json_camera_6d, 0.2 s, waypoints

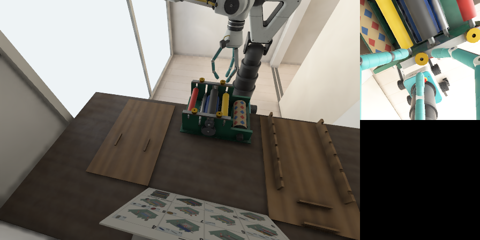R 204 -198 762, -1 71 70, -36 -66 66, 43, tips 0 -28 200, 24 14 200, -24 14 200. Base. Camera 644, -4 -63 -77
{"arm": {"position": [0.204, -0.198, 0.762], "rotation": [-0.933, 0.244, -0.264, -0.359, -0.657, 0.663], "gripper": 0.043, "thumb": [0.000, -0.028, 0.200], "index": [0.024, 0.014, 0.200], "middle": [-0.024, 0.014, 0.200]}, "base": [0.000, 0.000, 0.000]}

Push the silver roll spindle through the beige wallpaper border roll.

{"arm": {"position": [0.208, -0.200, 0.763], "rotation": [-0.989, 0.104, -0.105, -0.148, -0.717, 0.682], "gripper": 0.044, "thumb": [0.000, -0.029, 0.200], "index": [0.025, 0.014, 0.200], "middle": [-0.025, 0.014, 0.200]}, "base": [0.000, 0.000, 0.000]}
